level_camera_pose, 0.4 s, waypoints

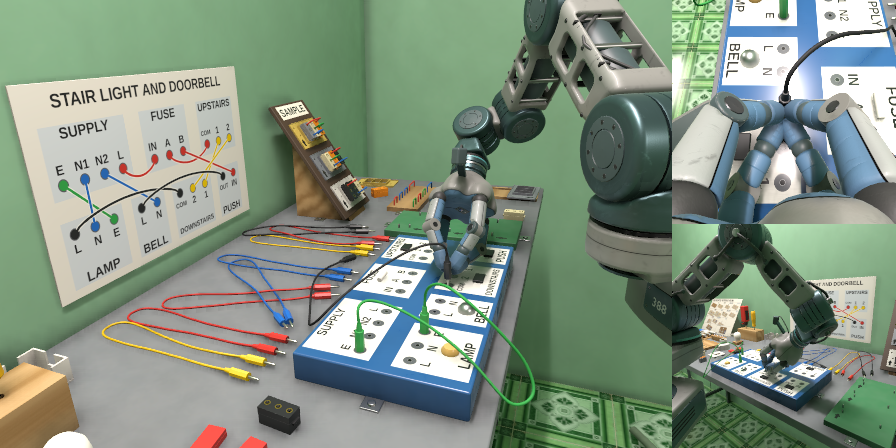R 166 324 722, -31 65 -69, -46 54 71, 2, tips 0 -12 157, 13 0 159, 0 8 157, -10 0 157. Base. Camera 396, -2 33 94, 100 5 0
R542581430469565431454554571002t500500500i500500500m500500500r500500500 B500500500

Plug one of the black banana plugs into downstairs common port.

R542581431469565431454554571000t500531477i454500458m500456459r543500460
